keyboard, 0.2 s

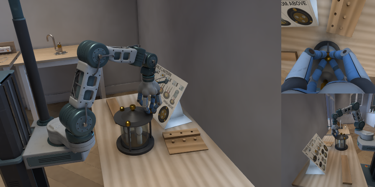R 17 589 1055, 0 100 0, -41 0 -91, 18, tips 0 -18 157, 18 0 156, 0 19 157, -19 0 156. Base. Camera 785, -2 43 90, 100 5 0

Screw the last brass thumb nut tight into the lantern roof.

> w1 e3 x15
